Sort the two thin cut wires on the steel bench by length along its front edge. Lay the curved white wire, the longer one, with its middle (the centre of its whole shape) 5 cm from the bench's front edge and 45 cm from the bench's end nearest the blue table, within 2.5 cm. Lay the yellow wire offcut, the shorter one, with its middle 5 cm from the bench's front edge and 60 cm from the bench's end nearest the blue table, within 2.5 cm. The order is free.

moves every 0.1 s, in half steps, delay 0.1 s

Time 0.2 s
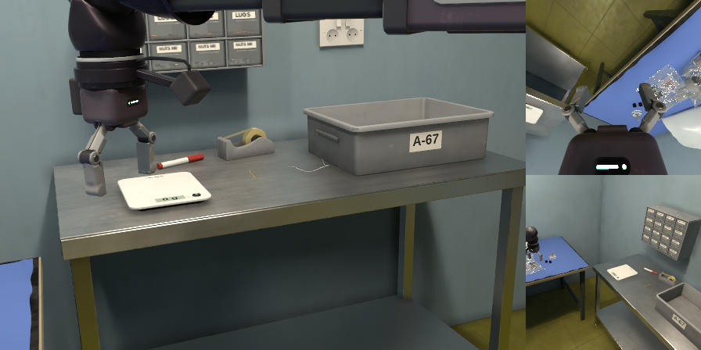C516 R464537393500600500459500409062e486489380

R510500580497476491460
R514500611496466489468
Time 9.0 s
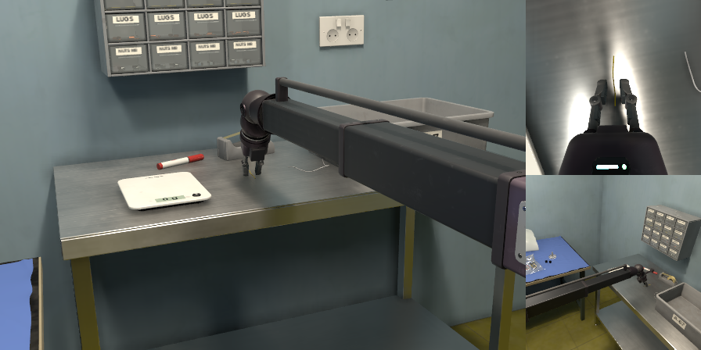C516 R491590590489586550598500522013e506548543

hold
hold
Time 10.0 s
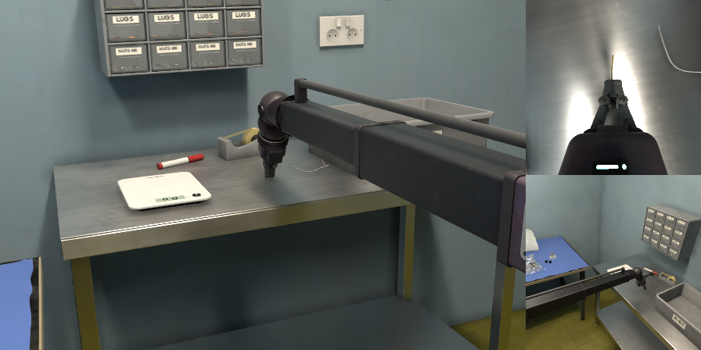C516 R505590582491586550598500518000e521548532

R580500453500506500500
R582500454500506500500
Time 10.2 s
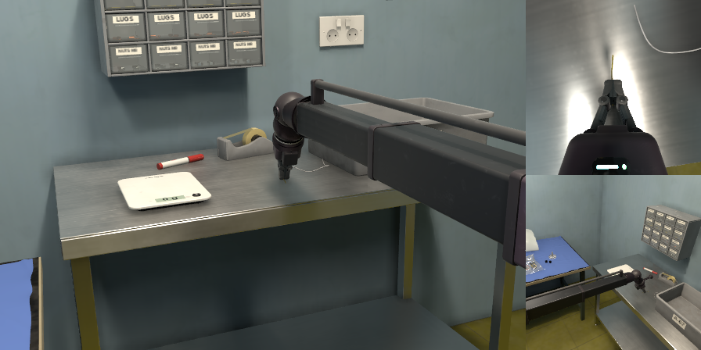C516 R514590577492586550599500515000e529548527

R580500453500508500500
R580500453500508498500
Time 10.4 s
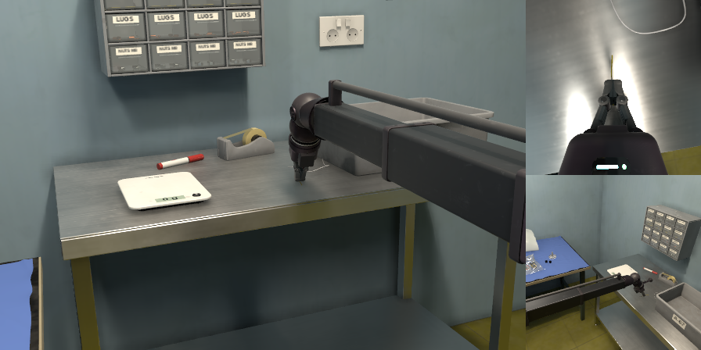C516 R523590572493586551599500513000e536548522

R580500453500506498500
R573500456500506500500
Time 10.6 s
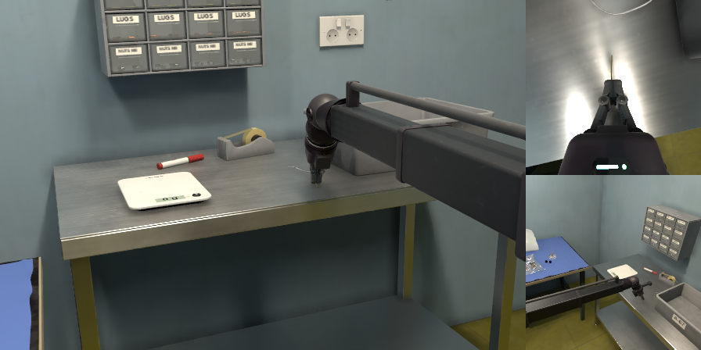C516 R531590567495586551599500510000e543548517

R560500466
R538500477500504500510
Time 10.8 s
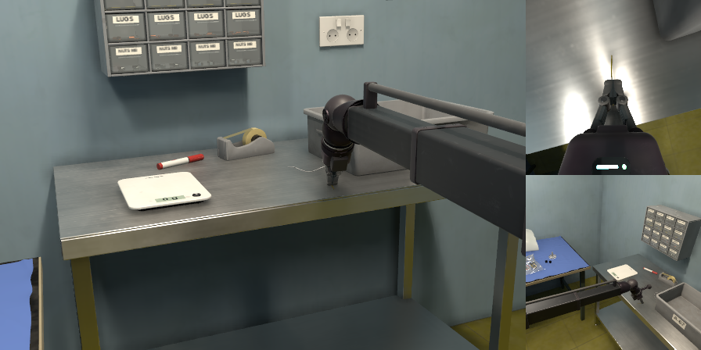C516 R539590563496586551600500508000e549548512

R518500490500502500508
hold
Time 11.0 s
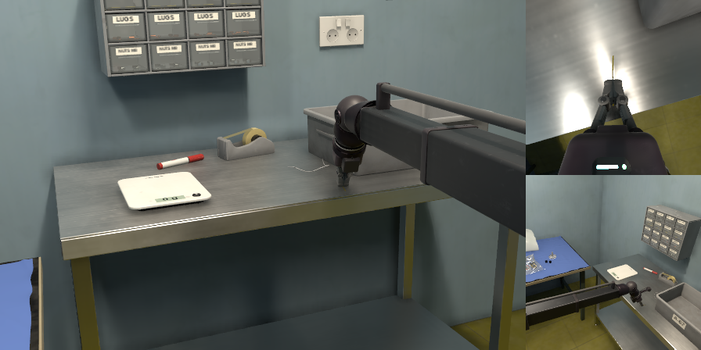C516 R543590561496586551600500507004e551548511

hold
hold
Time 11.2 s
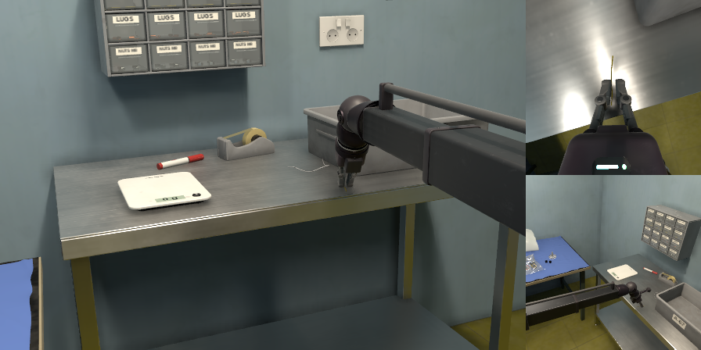C516 R543590561496586551600500507006e551548511

hold
R495488505514500500516
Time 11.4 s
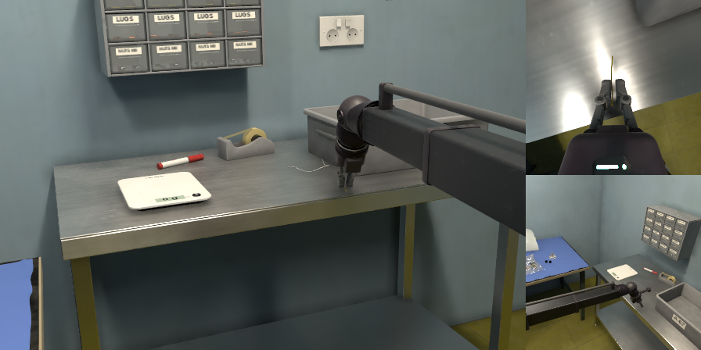C516 R543590561496586551600500507006e551548511

R485472516528500500500
R470466540532498501500
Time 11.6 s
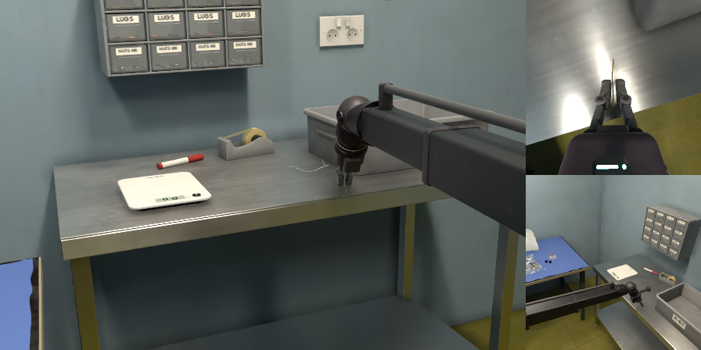C516 R541587562496580560600500507011e550548509

R454470566526496502500
R445480581518496503500
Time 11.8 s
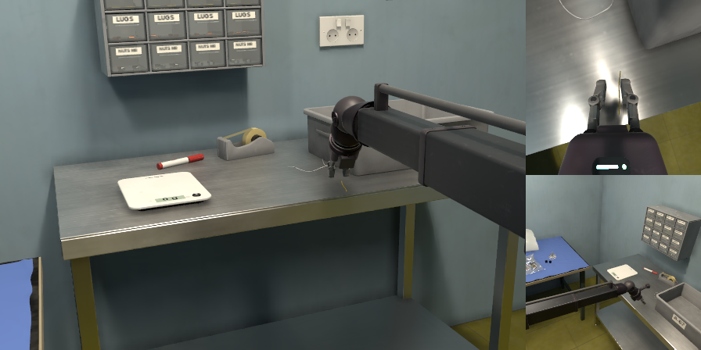C516 R537584569494574567600500509022e547548512

R443488583510496501500
R443494583
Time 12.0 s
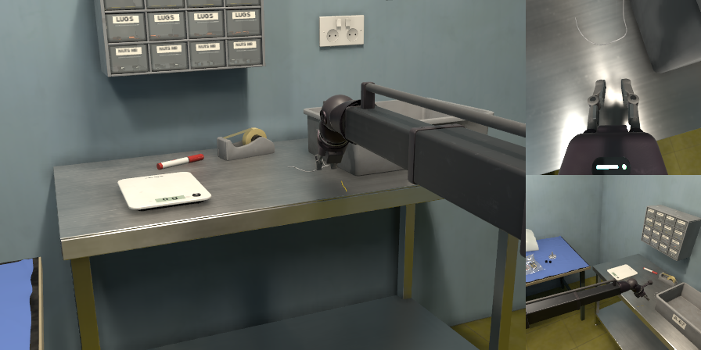C516 R531583578493571570599500510022e541548519

R443500583500496500500
R445506581494496499500
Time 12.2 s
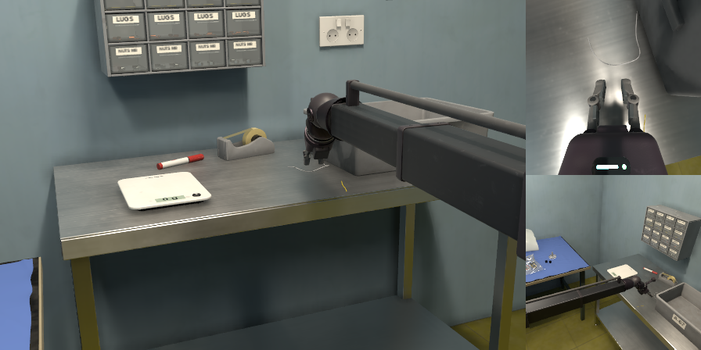C516 R524583587492571570599500511022e536548528

R448510577490496499500
R461510557490498499500
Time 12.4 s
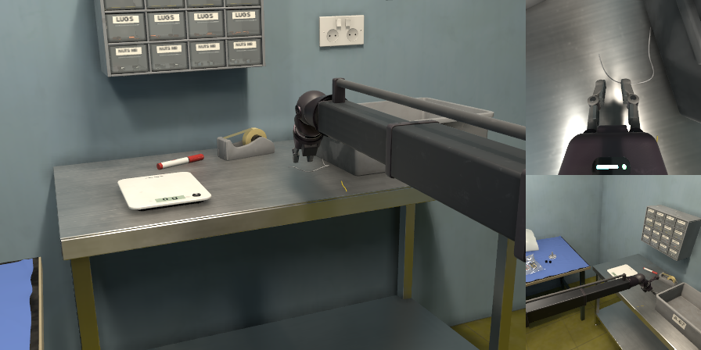C516 R519584595492573567599500513022e531548538

R477508533492498499500
R492502513
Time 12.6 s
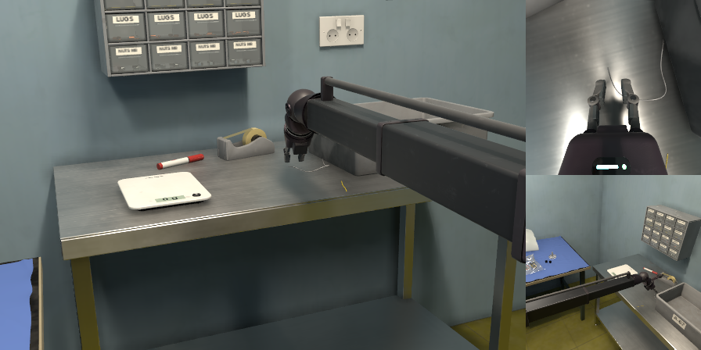C516 R516585599492576565599500513022e528548543

hold
hold
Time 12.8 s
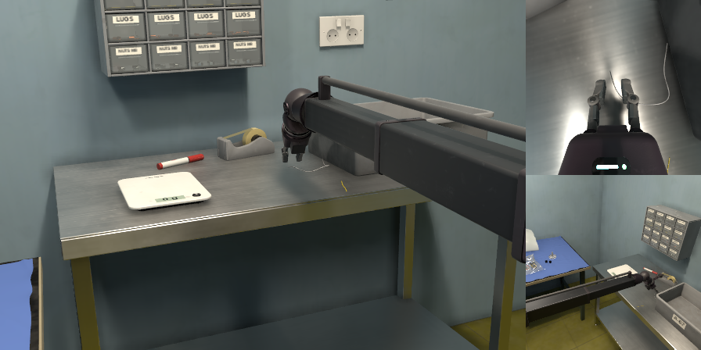C516 R515585599492576565599500513022e528548544

hold
R500500500
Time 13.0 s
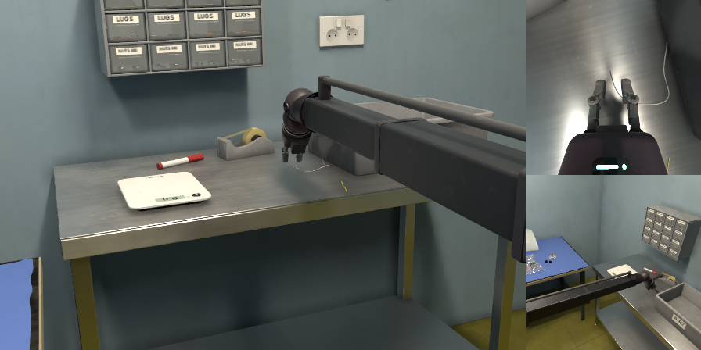C516 R515585599492576565599500513022e528548544

hold
R500506500494500499500
R502518498482500499500
R504524499476500498500
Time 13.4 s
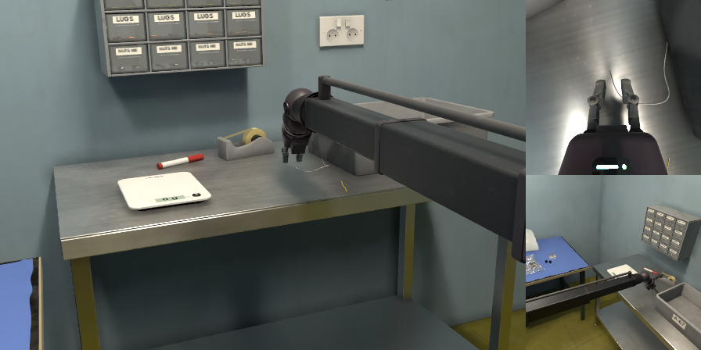C516 R515586599492578562599500513022e528548546

R502518500480500497500
R500510500488500498500
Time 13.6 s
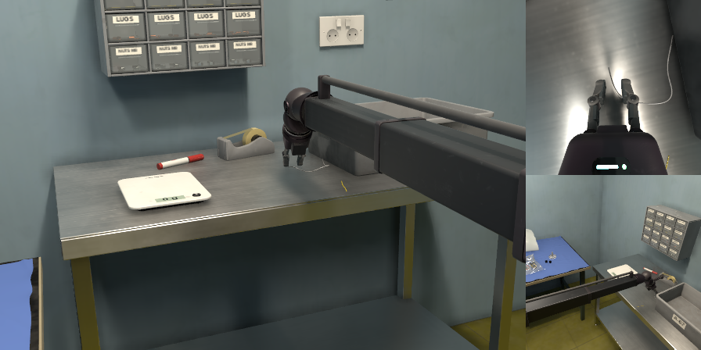C516 R516589599492583555599500513022e528548549

hold
hold
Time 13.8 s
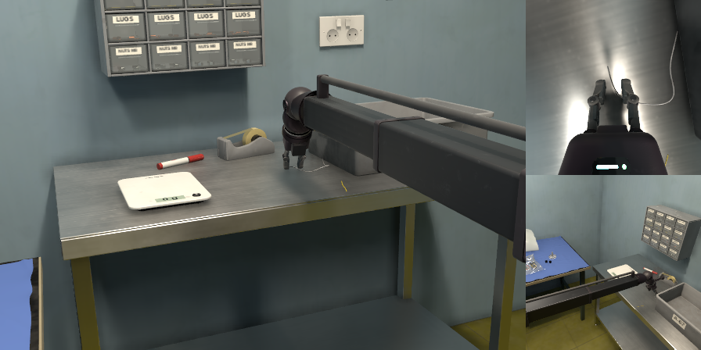C516 R516589599493585552599500513022e528548550

hold
R500500500500500500478
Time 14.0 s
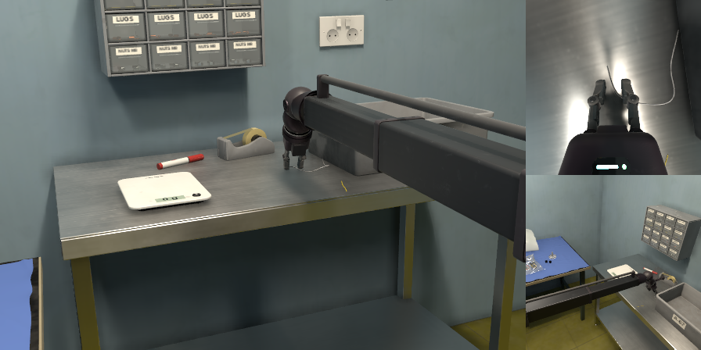C516 R516589599493585552599500513022e528548550

hold
hold
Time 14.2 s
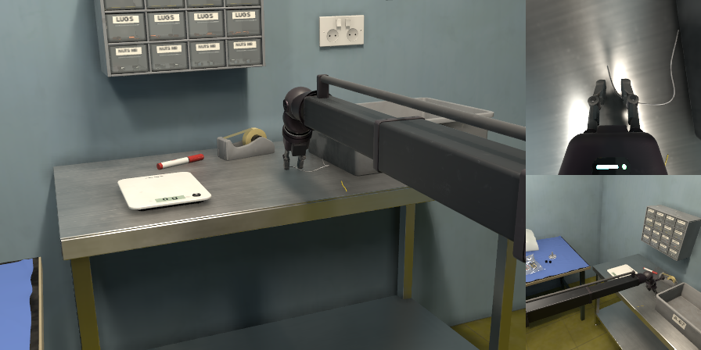C516 R516589599493585552599500513014e528548550

hold
hold
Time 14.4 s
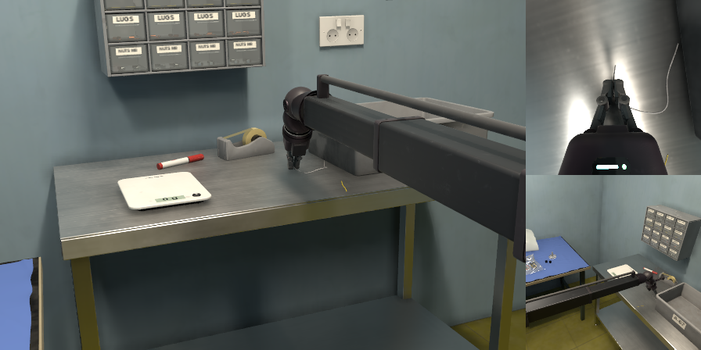C516 R516589599493585552599500513000e528548550

hold
R494494487506500501500
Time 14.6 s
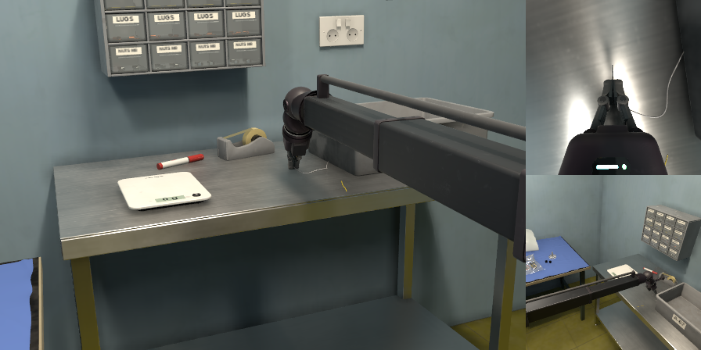C516 R516589599493585552599500513000e528548550

R485484465516500502500
R484482459516500500500
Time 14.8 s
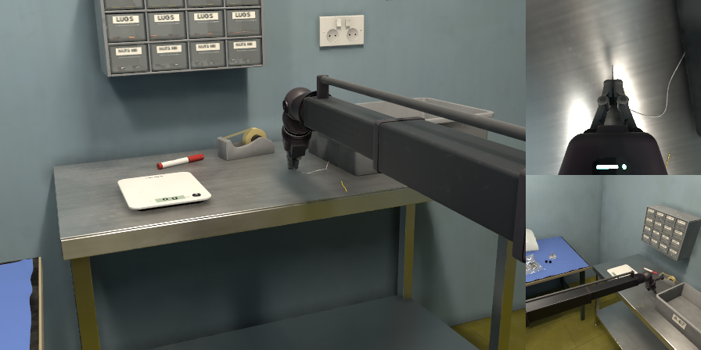C516 R514588596492582556599500513000e527548544

hold
R498498498502500500500
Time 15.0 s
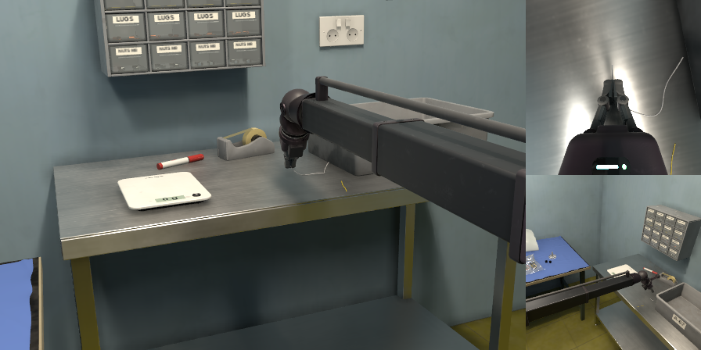C516 R514587593492580559599500513000e526548540

hold
hold
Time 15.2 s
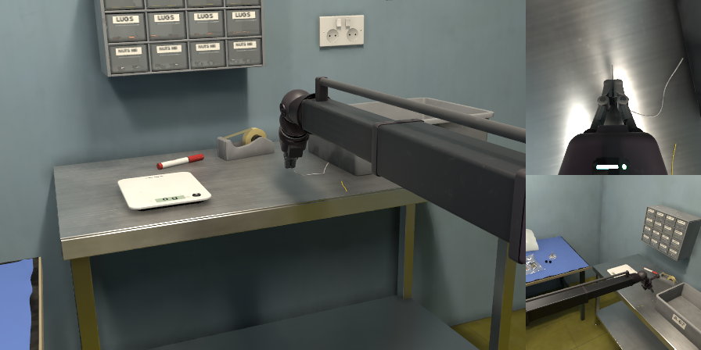C516 R514587593492580560599500513000e526548540

hold
R491488478512500502500
R480474455522500503500
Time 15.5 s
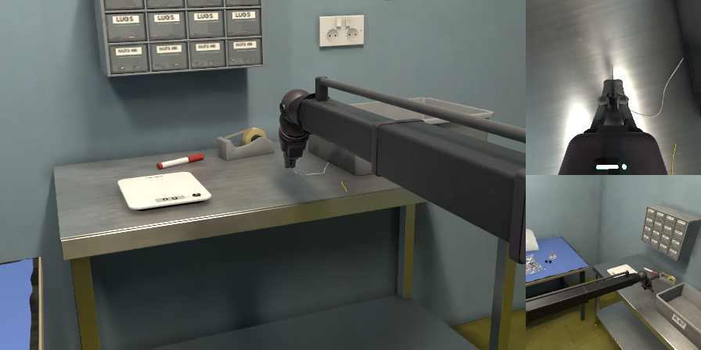C516 R513587593492579560599500513000e526548538

R470474429522500503500
R462482413516500502500
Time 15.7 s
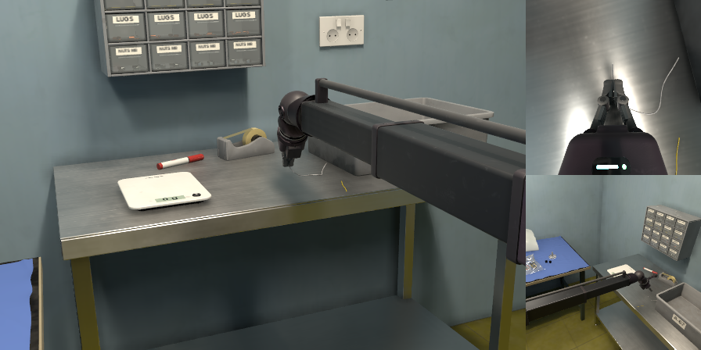C516 R511584587491573567599500513000e524548527

R459492407
R458500405500500500500
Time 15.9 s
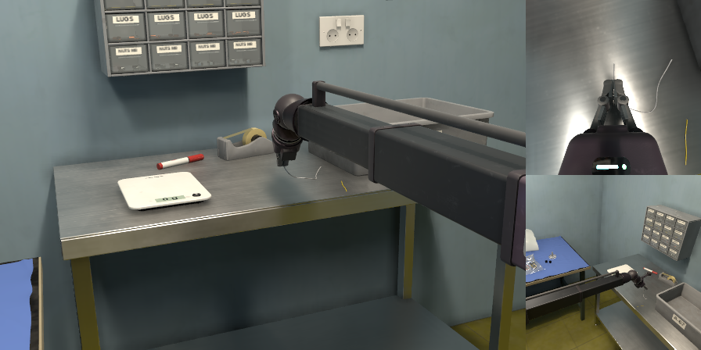C516 R507582577490570571599500513000e520548516

R457512407490500499500
R457520411482500497500
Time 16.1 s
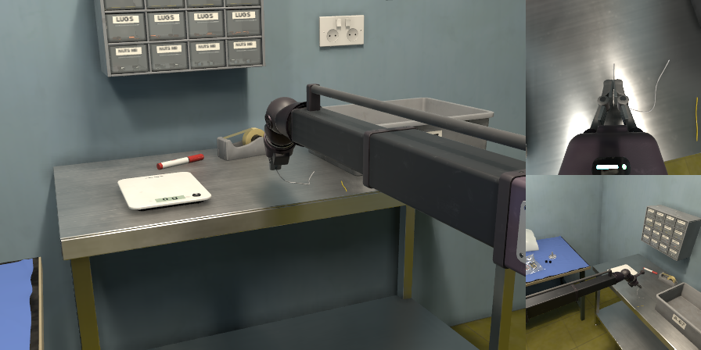C516 R503583567491571570599500513000e516548507

R465528426474500496500
R474530446470500496500
